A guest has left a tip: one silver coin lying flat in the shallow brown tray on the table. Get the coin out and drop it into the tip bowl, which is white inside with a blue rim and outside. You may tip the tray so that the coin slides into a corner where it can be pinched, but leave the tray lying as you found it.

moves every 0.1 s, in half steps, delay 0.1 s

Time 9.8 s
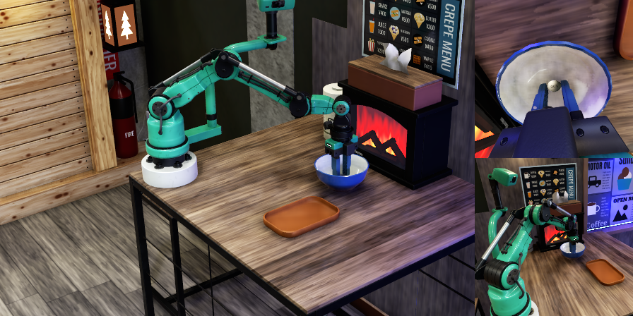C526 R554732688500600500417500444021

hold
hold
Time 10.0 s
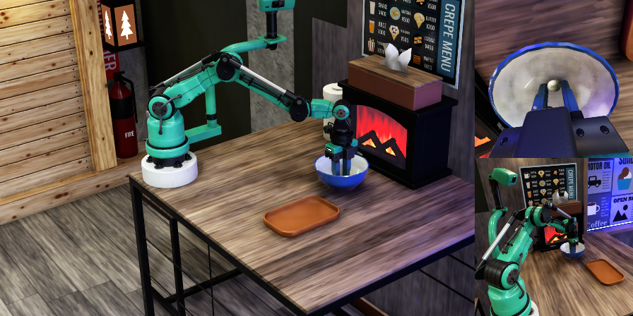C526 R554733688500600500417500444021

hold
R500500500500500500518
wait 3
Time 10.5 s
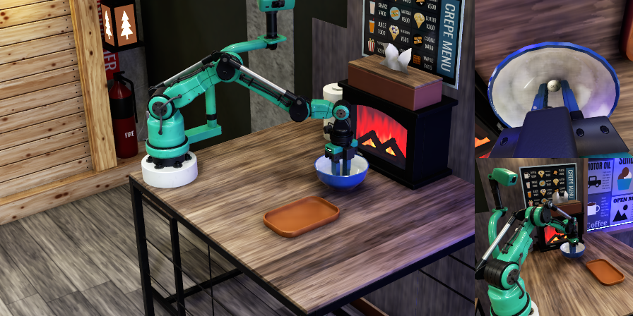C526 R554733688500600500417500444021

hold
hold
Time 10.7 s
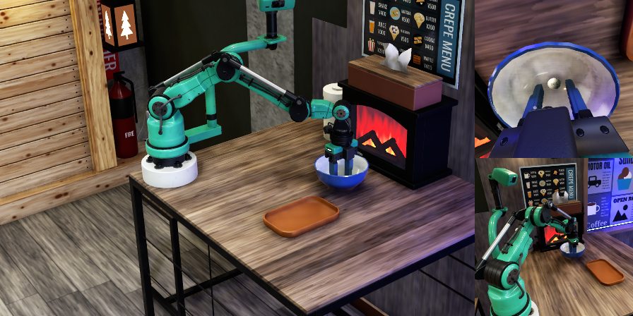C526 R554733688500600500417500444039

R500486500
R500460500
